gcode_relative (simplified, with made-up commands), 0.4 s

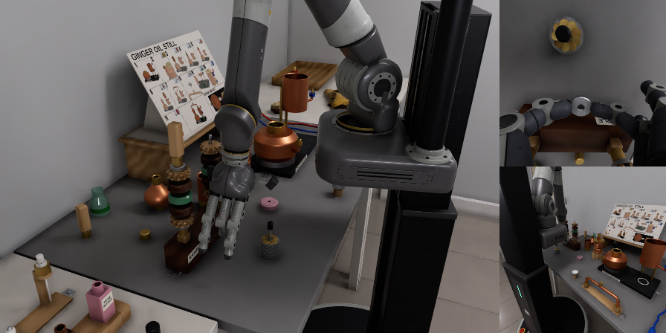R 356 153 855, 6 8 -99, 16 98 9, 25, tips 0 -27 158, 30 94 176, 0 21 160, -30 97 175. Base. Camera 166 1052 1477, 14 -88 -44, -99 -16 0

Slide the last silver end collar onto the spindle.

G91 G1 X0.7 Y28.8 Z59.5 A0.0 B0.7 C-5.1 S9.6
